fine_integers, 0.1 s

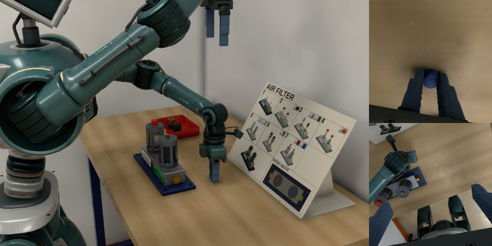R 479 -27 477, 0 0 -100, 0 -100 0, 110. L 510 84 16, 0 0 -100, -3 -100 0, 19. Base. Camera 156 -1096 674, 20 91 -36, 98 -22 -1
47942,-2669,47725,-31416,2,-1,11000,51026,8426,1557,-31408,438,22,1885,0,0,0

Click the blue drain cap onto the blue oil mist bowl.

47941,-2669,47726,-31416,1,-2,11000,51028,8429,1962,-31413,422,-11,0,-12,-8,0
